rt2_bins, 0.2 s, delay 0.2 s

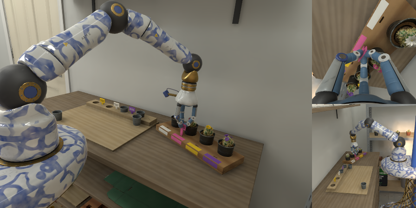R 549 -227 84, -6 2 -100, 93 -35 -6, 0, tips 0 -10 147, 6 4 146, -6 3 146. Base. Camera -167 -523 435, 81 49 -33, 53 -84 5

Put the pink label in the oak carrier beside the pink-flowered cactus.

0 128 128 126 128 128 128 254 128 128 128 128 128 128 128 128 128 128 128 128
